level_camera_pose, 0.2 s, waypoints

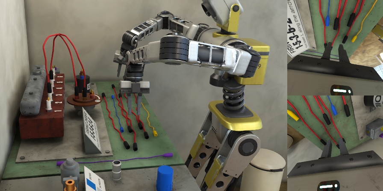R -91 500 1616, -18 96 21, -98 -20 4, 23. L -14 510 1170, 3 96 -29, 99 2 17, 23. Base. Camera 608, 2 35 94, 100 -4 0
R477625654482596521402480504023 L496627542503596471599502517023 B500500500

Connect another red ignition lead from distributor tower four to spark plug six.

R483630659485593533401486494023 L501631541507591459599500517023
